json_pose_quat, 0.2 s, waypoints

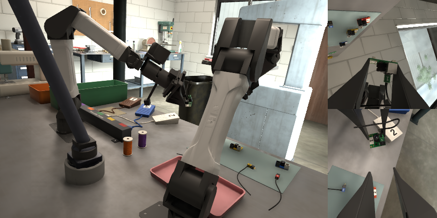R 442 -67 213, -1 70 -71, 73 49 47, 33. L 411 38 135, 67 -57 -47, 74 50 45, 37. Camera -216 -507 367, 66 68 -31, 73 -67 8
{"right": {"position": [0.442, -0.067, 0.213], "rotation": [0.154, -0.369, -0.849, -0.345], "gripper": 0.033}, "left": {"position": [0.411, 0.038, 0.135], "rotation": [0.514, 0.500, 0.696, -0.042], "gripper": 0.037}}

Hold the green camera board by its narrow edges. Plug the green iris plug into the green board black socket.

{"right": {"position": [0.446, -0.108, 0.222], "rotation": [0.141, -0.378, -0.842, -0.357], "gripper": 0.038}, "left": {"position": [0.406, 0.025, 0.118], "rotation": [0.483, 0.482, 0.727, -0.076], "gripper": 0.027}}
